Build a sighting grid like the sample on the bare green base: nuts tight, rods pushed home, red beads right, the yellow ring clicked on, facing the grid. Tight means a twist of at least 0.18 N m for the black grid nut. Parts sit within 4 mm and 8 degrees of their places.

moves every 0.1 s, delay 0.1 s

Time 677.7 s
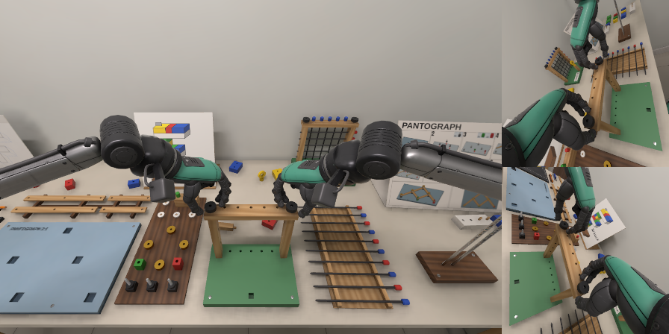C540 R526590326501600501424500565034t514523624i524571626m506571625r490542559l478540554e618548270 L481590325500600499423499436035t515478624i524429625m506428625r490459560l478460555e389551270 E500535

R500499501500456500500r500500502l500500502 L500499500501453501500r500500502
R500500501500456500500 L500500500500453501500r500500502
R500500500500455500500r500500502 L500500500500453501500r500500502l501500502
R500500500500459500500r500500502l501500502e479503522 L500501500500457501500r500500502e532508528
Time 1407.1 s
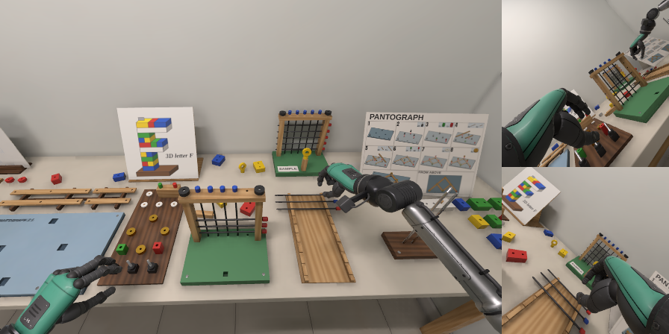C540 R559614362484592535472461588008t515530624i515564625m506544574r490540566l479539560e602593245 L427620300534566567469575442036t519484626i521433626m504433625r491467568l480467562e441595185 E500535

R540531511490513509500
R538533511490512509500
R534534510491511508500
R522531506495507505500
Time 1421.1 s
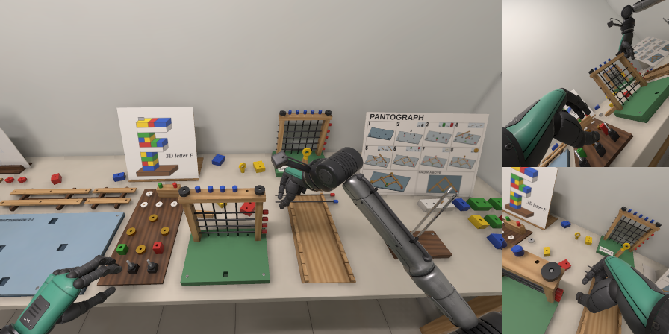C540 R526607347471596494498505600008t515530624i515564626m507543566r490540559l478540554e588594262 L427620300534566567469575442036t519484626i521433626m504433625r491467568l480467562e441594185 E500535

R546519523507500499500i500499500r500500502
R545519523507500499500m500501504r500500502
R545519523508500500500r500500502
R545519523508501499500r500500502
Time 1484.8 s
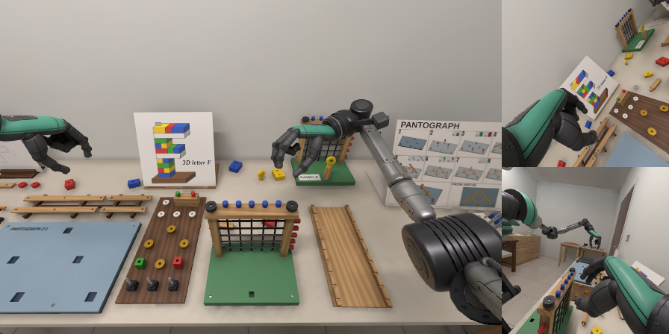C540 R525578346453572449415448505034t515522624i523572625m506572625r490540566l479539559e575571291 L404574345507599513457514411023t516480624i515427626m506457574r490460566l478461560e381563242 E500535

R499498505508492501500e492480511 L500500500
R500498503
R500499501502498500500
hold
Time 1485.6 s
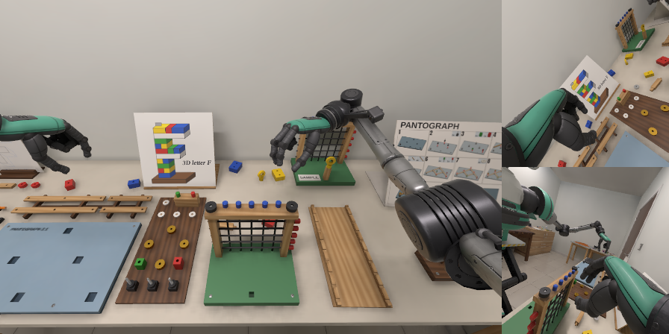C540 R525578349458578453416447488034t515522624i524572626m506572625r490540566l479539559e571562296 L404574345507599513457514411023t516480624i515427626m506457574r490460566l479461560e381563242 E500535

B513536499
B517548499
L493504502 B519555499
L496502500500500500500 B519556500
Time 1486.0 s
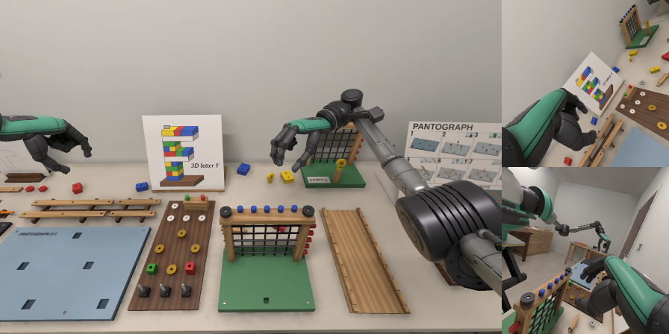C540 R525578349458577453416447488034t515522624i523572626m506572625r490540566l479539559e570562296 L404574345506599513457514411023t516480624i515427626m506457574r490460566l479461560e380563243 E500535

B517551500
B514541499
B510527499
L505497499
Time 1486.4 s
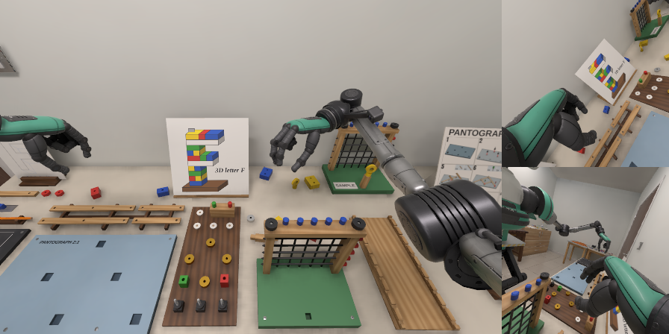C540 R525578348459578453415448488034t515522624i523572626m506572625r490540566l479539559e572562296 L404575345507599513457514411023t516480624i515427626m506457574r490460566l479461560e382563242 E500535

hold
hold
L503497498
hold
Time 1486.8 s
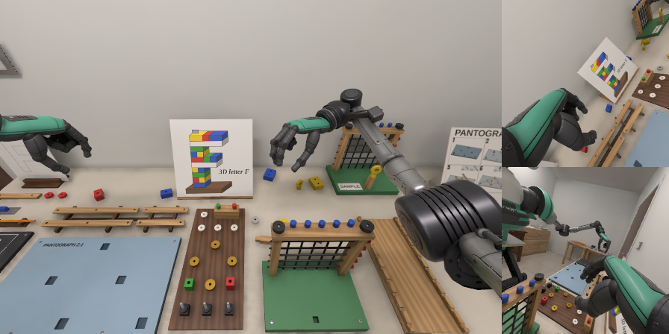C540 R525578349458578453416447488034t515522624i523572626m506572625r490540566l479539559e570562296 L404574345506599513457514411023t516480624i515427626m506457574r490460566l479461560e380563242 E500535

hold
hold
hold
R502499499
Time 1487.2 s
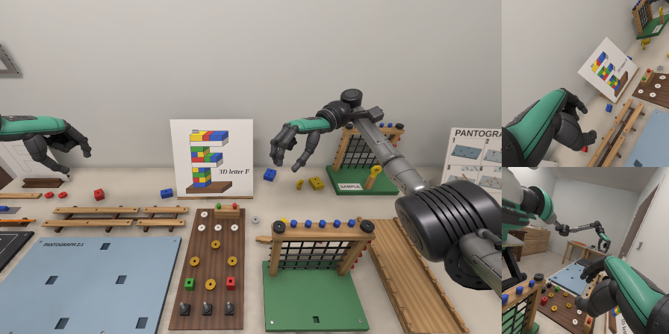C540 R525578348458578453416448488034t515522624i523572626m506572625r490540566l479539559e572562296 L404574345507599513457514411023t516480624i515427626m506457574r490460566l479461560e381563242 E500535

hold
hold
R498500499503496500500
R498500497507492501500e499491504
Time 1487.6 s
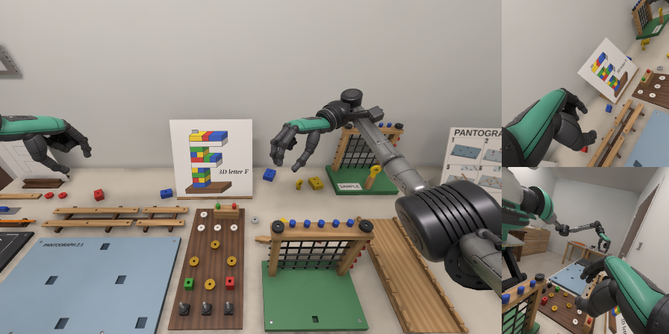C540 R525578349458578453416447488034t515522624i523572626m506572625r490540566l479539559e571562296 L404574345506599513457514411023t516480624i515427626m506457574r490460566l479461560e381563242 E500535

R498499495510488501500
R499500494512486501500e502484505
R498502494513485502500e503483505
R498504495513485502500e504484504
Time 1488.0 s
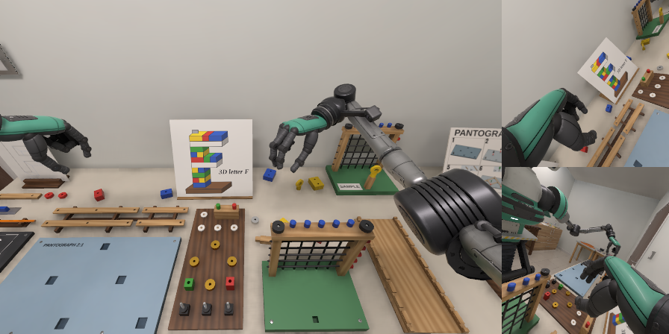C540 R524578347464583457420449469034t515522624i523572626m506572625r490540566l479539559e570558298 L404574345506599513457514411023t516480624i515427626m506457574r490460566l479461560e381563242 E500535

R498507494513485502500e502488503
R498509494513484502500e501491502
R498512494513484502500e500494501
R498517494513485501500
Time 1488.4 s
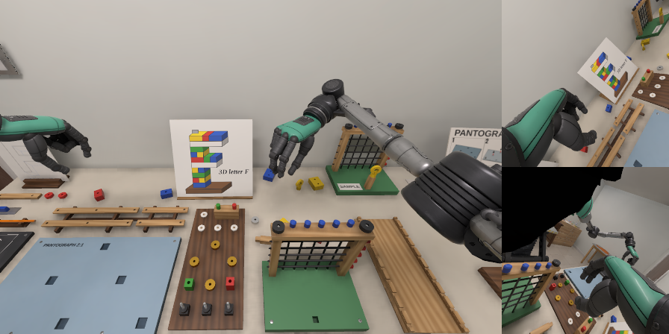C540 R523581345470589466431456443034t515522624i523572626m506572625r490540566l479539559e572552299 L404574345506599513457514411023t516480624i515427626m506457574r490460566l479461560e381563242 E500535

R498520494513485501500
R498525493513485502500
R498530493513484502500
R498535494513485502500
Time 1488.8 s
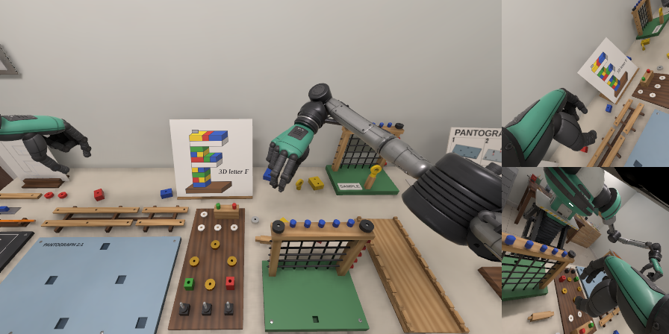C540 R523589343474594478446467422034t515522624i523572626m506572625r490540566l479539559e572554298 L404574345506599513457514411023t516480624i515427626m506457574r490460566l479461560e381563242 E500535

R498541494513485501500
R498546494513485502500e502513495
R499550493513484502500e502513495
R499551494513485502500e502515494
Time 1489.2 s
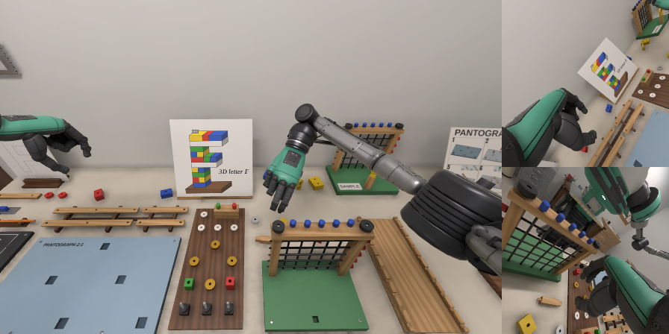C540 R522606341476597490466482408034t515522624i523572626m506572625r490540566l479539559e573559296 L404574345506599513457514411023t516480624i515427626m506457574r490460566l479461560e381563242 E500535

R499551494512486501500e500517494
R499549495510488501500e498516494
R499540496507492501500
R500530498
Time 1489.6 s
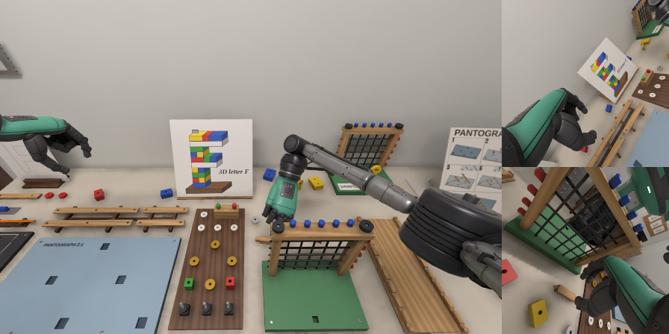C540 R521627339475597501485497401034t515522624i523572626m506572625r490540566l479539559e573566294 L404574345506599513457514411023t516480624i515427626m506457574r490460566l479461560e381563242 E500535

R500517500501499500500
R500509500
R500503500
hold
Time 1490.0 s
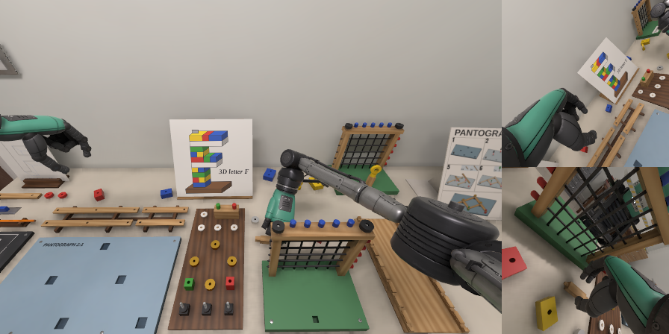C540 R521636339474597503489500401034t515522624i523572626m506572625r490540566l479539559e570568293 L404574345506599513457514411023t516480624i515427626m506457574r490460566l479461560e381563242 E500535

R500500500501500500500
hold
hold
hold
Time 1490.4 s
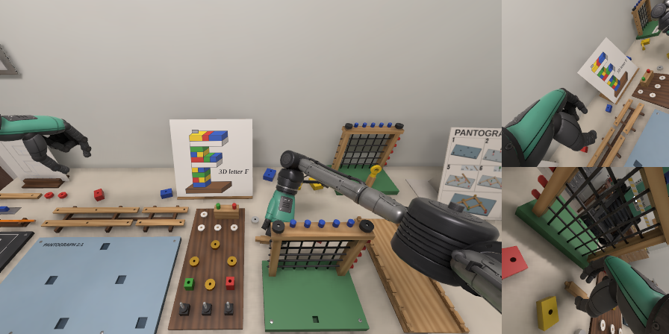C540 R521637339474597504489501401034t515522624i523572626m506572625r490540566l479539559e571569293 L404574345506599513457514411023t516480624i515427626m506457574r490460566l479461560e381563242 E500535

R500503500
R501506500500501501500
R500510500
R500511500
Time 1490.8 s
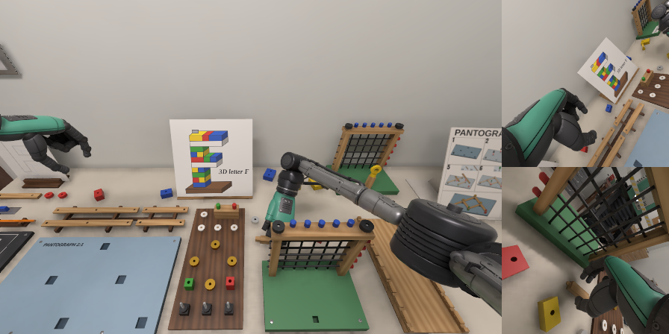C540 R521638339474596504488501401034t515522624i523572626m506572625r490540566l479539559e570569293 L404574345506599513457514411023t516480624i515427626m506457574r490460566l479461560e381563242 E500535

R500512499
R500511499
R500507500
R500503500
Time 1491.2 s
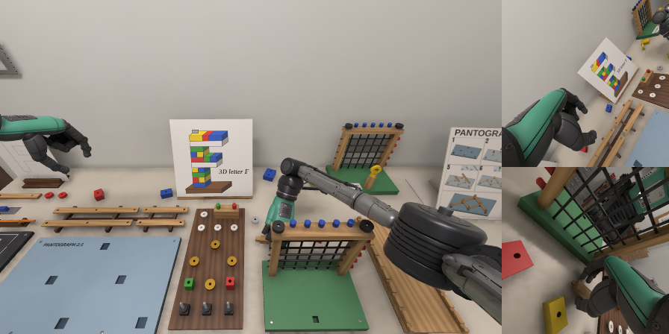C540 R521643339474596504488501401034t515522624i523572626m506572625r490540566l479539559e568570292 L404574345506599513457514411023t516480624i515427626m506457574r490460566l479461560e381563242 E500535

R500501500
hold
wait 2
Rt500504501i500494500m500495500
hold
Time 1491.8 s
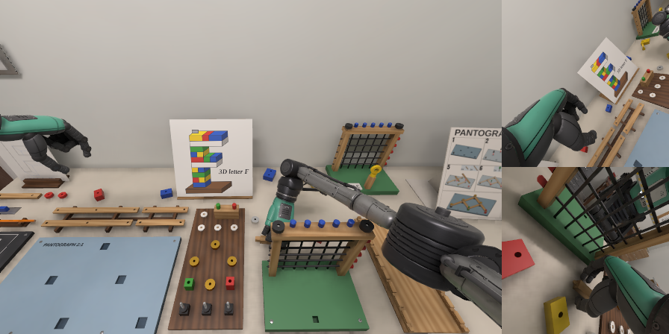C540 R521644339474596504488501401034t515522624i523572626m506572625r490540566l479539559e567571292 L404574345506599513457514411023t516480624i515427626m506457574r490460566l479461560e381563242 E500535

Rt500504500i500494500m500495500
Rt500505500i500494500m500495500
Rt500506500i500494500m500495500
Ri500494500m500495500
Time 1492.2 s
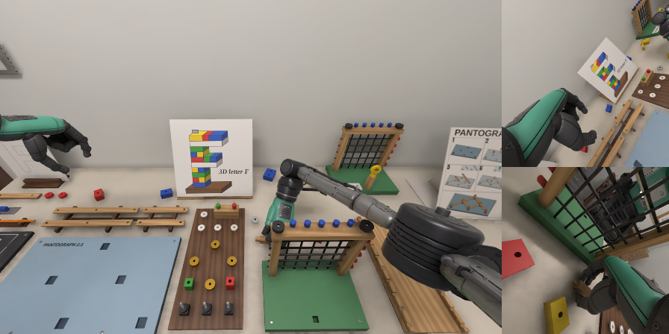C540 R521644339474596504488501401024t515527624i524565626m506566626r490540566l479539559e567571292 L404574345506599513457514411023t516480624i515427626m506457574r490460566l479461560e381563242 E500535

Rt500505500i500494500m500494500
Rt500501500i500499500m500494500
Rt500503499i500498499m500499499
Rt501509497i499496498m500498498r500500499
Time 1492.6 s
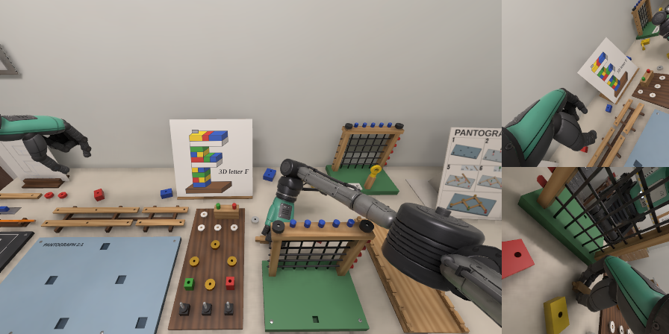C540 R521644339474596504488501401015t515530625i524560626m506560626r490540566l479539559e567571293 L404574345506599513457514411023t516480624i515427626m506457574r490460566l479461560e381563242 E500535

Rt501515495i499493497m500496497r500500497l500500497
Rt501517495i499492497m500493497l501500497
R500498500r500500497
R500495500t501515496r500500497l501501498
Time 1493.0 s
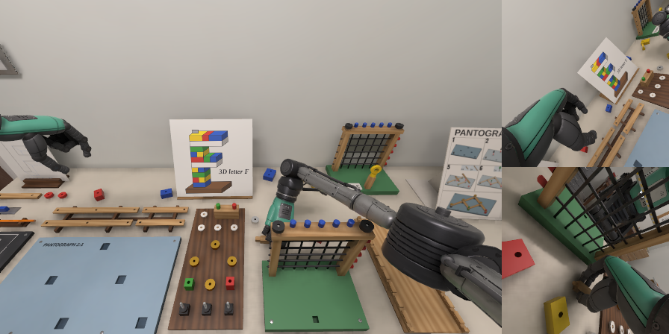C540 R521644339474596504488501401013t515532624i524559625m506561625r490540564l479539557e567571292 L404574345506599513457514411023t516480624i515427626m506457574r490460566l479461560e381563242 E500535

R500490500l501501498
R500486500t502514496r500500497l500500498
R501485500r500500497l500500498
R501487499
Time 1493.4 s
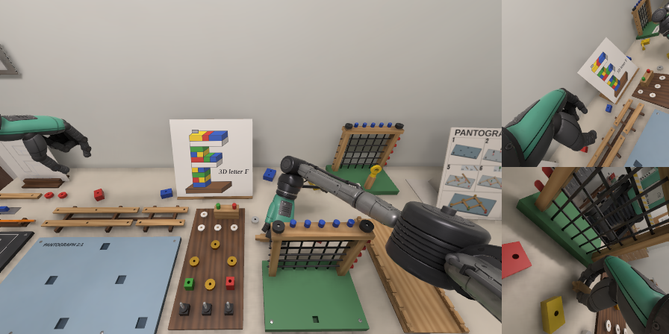C540 R521640339474596504488501401013t515532624i524559625m507561625r490540561l479540555e569570293 L404574345506599513457514411023t516480624i515427626m506457574r490460566l479461560e381563242 E500535

R500489499r500501497l500501498
R500492500
R500495500
R500497500r500501498l500501499
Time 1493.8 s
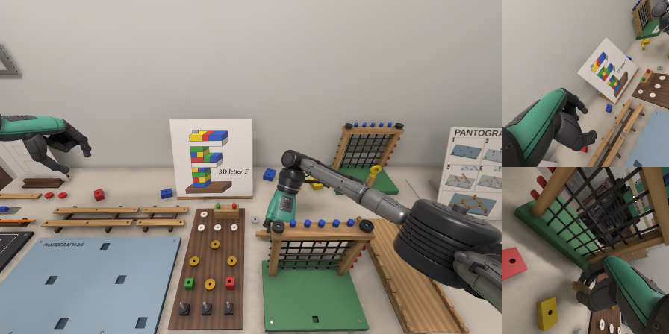C540 R521636339474596504488501401013t515532624i524559625m507561625r490541558l479541552e572569293 L404574345506599513457514411023t516480624i515427626m506457574r490460566l479461560e381563242 E500535

hold
hold
R500499500r499501499
hold
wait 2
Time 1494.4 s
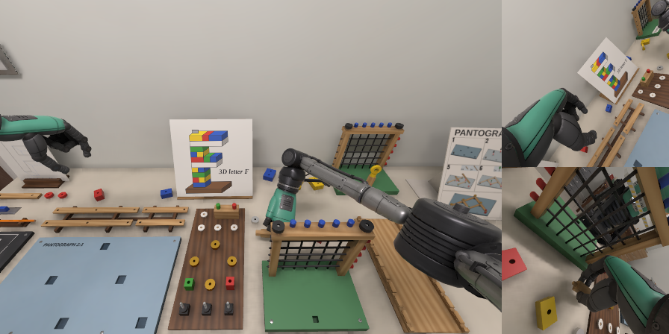C540 R521635339474596504488501401013t515532624i524559625m507561625r490542556l478542551e572569293 L404574345506599513457514411023t516480624i515427626m506457574r490460566l479461560e381563242 E500535

R500485500498502501500
R500469500496504502500e509489503
R501454501494506502500
R501448501493507502500
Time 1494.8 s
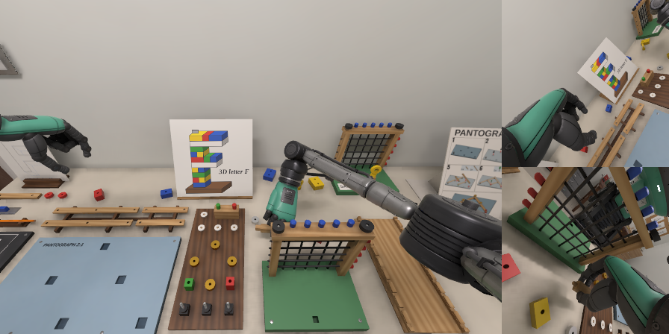C540 R521627339472596502484497401013t515532624i524559625m507561625r490543556l478542551e574567293 L404574345506599513457514411023t516480624i515427626m506457574r490460566l479461560e381563242 E500535

R500444501493507503500
R501443501492508503500
R501442500491509504500e510483504
R502444498490510504500e513478503
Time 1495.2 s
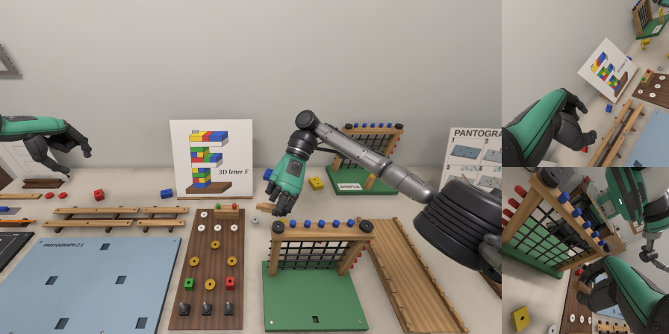C540 R521604339468595495474486404013t515532624i524559625m507561625r490543556l478542551e578561295 L404574345506599513457514411023t516480624i515427626m506457574r490460566l479461560e381563242 E500535

R504449495488511503500t503515496r500501500e514482501
R504455493487513503500e515490498
R505465491486514503500e516498495
R505472490485514503500
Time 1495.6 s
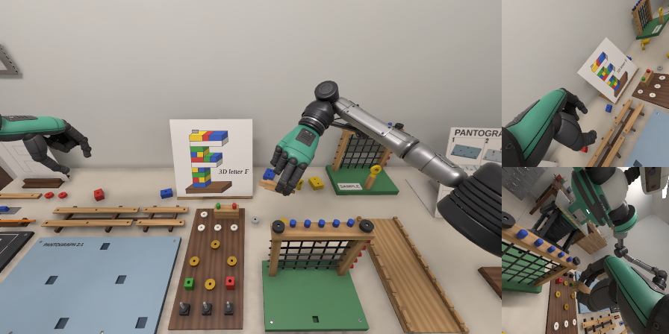C540 R522583337462591486460470414013t516532625i524559625m507560625r490543556l478542551e584554295 L404574345506599513457514411023t516480624i515427626m506457574r490460566l479461560e381563242 E500535

R506480488485514503500
R507487487485514503500
R507491487485514503500
R507494486485514502500
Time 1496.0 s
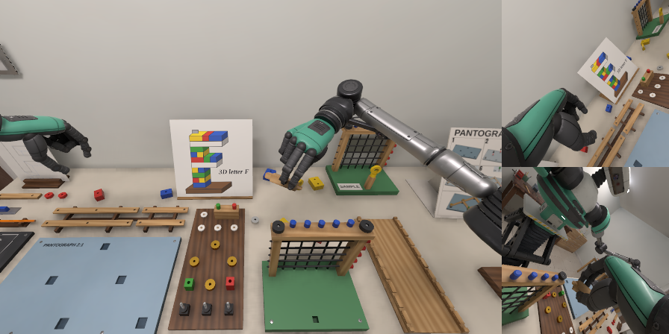C540 R525575331455586475446452431013t516532625i524560625m507560625r490543556l478542551e592556291 L404574345506599513457514411023t516480624i515427626m506457574r490460566l479461560e381563242 E500535

R507497485485514502500
R507498485485514502500
R507500485485513502500
R508501485485513502500
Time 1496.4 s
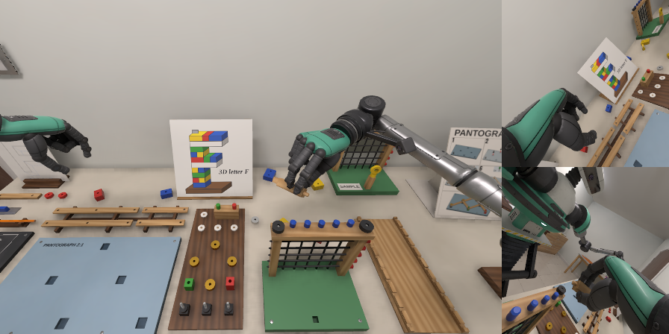C540 R527574325447578468436438455013t516532625i524560625m507560625r490543556l478542551e601561283 L404574345506599513457514411023t516480624i515427626m506457574r490460566l479461560e381563242 E500535

R508501485485514502500
R507501485485514502500
R507501484485513502500e520508471
R507501484485513501500t501515495e517512469
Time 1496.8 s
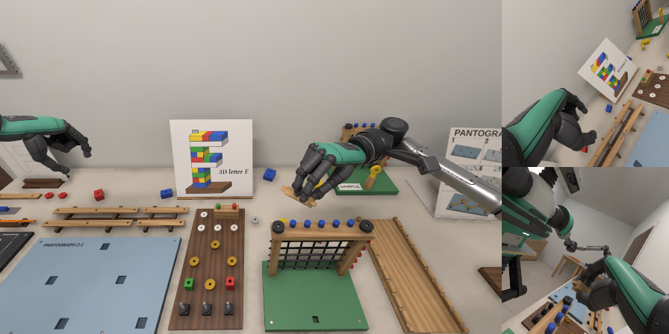C540 R530574319438569463431430482013t516532625i524560625m507560625r490543556l478542551e611563272 L404574345506599513457514411023t516480624i515427626m506457574r490460566l479461560e381563242 E500535

R507501484485513501500e515513467
R507501485485513501500e514510466
R508501484485513501500e513507465
R507501484485513501500e513504464
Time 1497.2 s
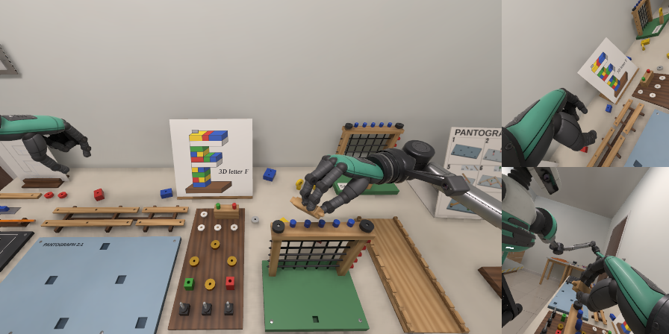C540 R532574312430560462432428511013t516532625i524560625m507560625r490543556l478542551e617568259 L404574345506599513457514411023t516480624i515427626m506457574r490460566l479461560e381563242 E500535

R507501484485513501500e512501464
R507501484484513501500e512497464
R507501484484513501500e511494463
R507501484485513501500e510492462
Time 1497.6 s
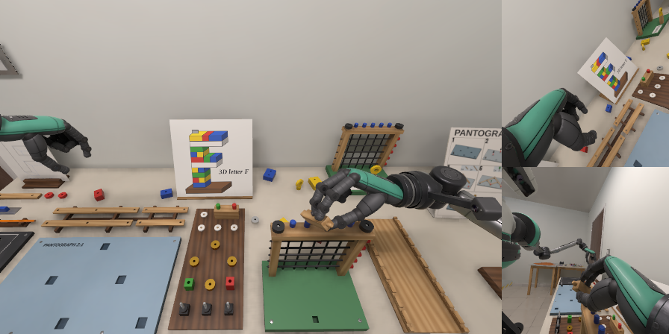C540 R535574306422551463437432539013t516532624i524560625m507560625r490543556l478542551e623568244 L404574345506599513457514411023t516480624i515427626m506457574r490460566l479461560e381563242 E500535

R507501484485513501500e507493462
R506502484484512501500e503497462
R506503484484512501500e498503460
R507504484484512501500e492509457
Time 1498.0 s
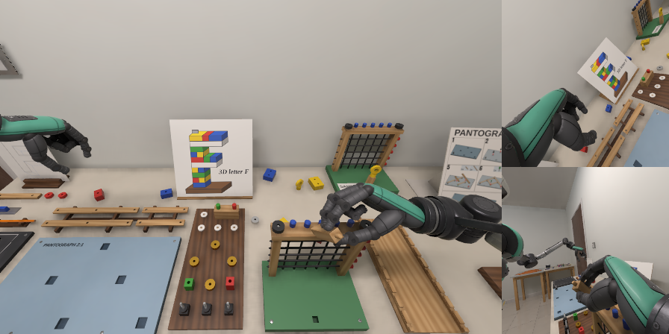C540 R537574300415543468447443563013t516532624i524559625m507560625r490543556l478542551e626565228 L404574345506599513457514411023t516480624i515427626m506457574r490460566l479461560e381563242 E500535

R507507484484513501500e486514455
R506508485485513501500e482514455
R506512486485512500500e482510458
R506515487485512500500
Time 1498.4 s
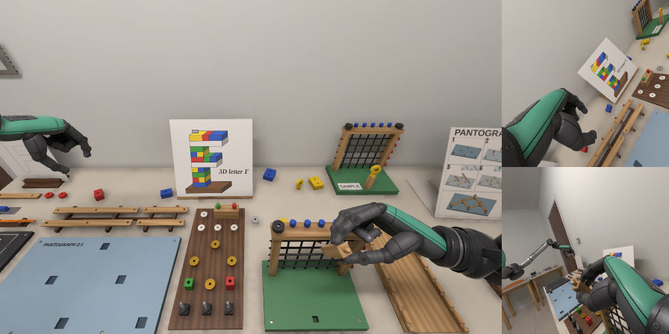C540 R540577294410535476462458582013t516532624i524559625m507560625r490543556l478542551e621570210 L404574345506599513457514411023t516480624i515427626m506457574r490460566l479461560e381563242 E500535

R505521488484513501500
R504526489485513501500e482499466
R503534490485512500500e482501471
R502542492485512500500e486499478
